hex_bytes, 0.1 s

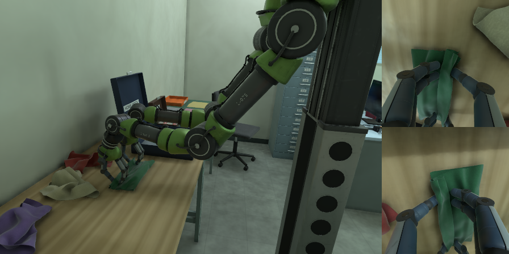R -244 509 1009, 21 98 -5, 96 -21 -17, 21, tips 0 -19 145, 12 19 146, -12 19 146. L -273 508 845, 21 98 -3, -96 22 17, 21, tips 0 20 145, 12 -19 147, -12 -19 147. Base. Camera 1356, 1 31 95, 100 -5 0

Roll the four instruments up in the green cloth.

7FF8037F3800800800D738007EC8008008158008008158008007FD7F3800800800D6D8008148008007EB8008007EB800800800800
